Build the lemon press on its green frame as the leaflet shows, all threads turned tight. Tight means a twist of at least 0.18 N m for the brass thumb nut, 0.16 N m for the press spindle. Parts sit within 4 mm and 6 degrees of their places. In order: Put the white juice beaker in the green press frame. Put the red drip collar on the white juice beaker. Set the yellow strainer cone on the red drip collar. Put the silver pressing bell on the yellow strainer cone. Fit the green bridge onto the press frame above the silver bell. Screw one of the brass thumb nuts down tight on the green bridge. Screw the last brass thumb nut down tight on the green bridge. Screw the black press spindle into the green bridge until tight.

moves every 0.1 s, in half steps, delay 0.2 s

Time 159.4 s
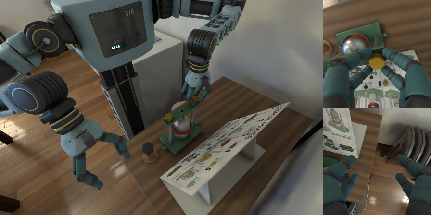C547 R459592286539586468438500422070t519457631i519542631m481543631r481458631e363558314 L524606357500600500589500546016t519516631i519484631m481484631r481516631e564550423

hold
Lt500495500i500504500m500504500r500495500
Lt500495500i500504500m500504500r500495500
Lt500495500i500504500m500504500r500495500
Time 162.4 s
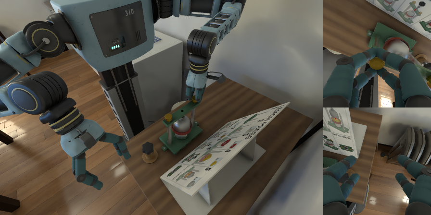C547 R459592286539586468438500422070t519457631i519542631m481543631r481458631e363558314 L524606357500600500446500416000t519503630i519494631m481495630r481504631e564547422

L502498502500642500500e500492498
L502498502500644500500
L500498502500644500500
L500500502500644500500
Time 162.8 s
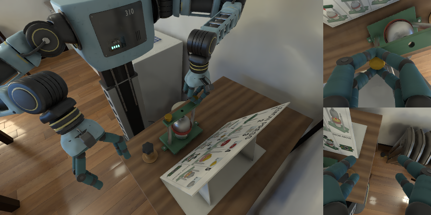C547 R459592286539586468438500422070t519457631i519542631m481543631r481458631e363558314 L524606357500600500402500481000t519503630i519494631m481495630r481504631e564546423

L500500502500644500500
L500498502500644500500e500490498
L500498502498644500500
L500498502498644500500
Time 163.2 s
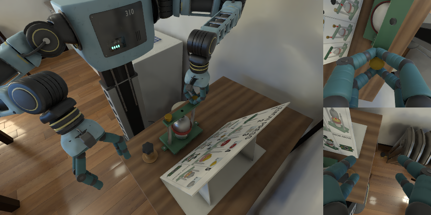C547 R459592286539586468438500422070t519457631i519542631m481543631r481458631e363559314 L524607357500600500419500558000t519503630i519494631m481495630r481504631e564546422

L500498502498644500500
L500498502500644500500
L500498502500620498500t499475482i500538468m500537469r500462467
L500498502500576500500t500489492i500522485m500521486r500478485
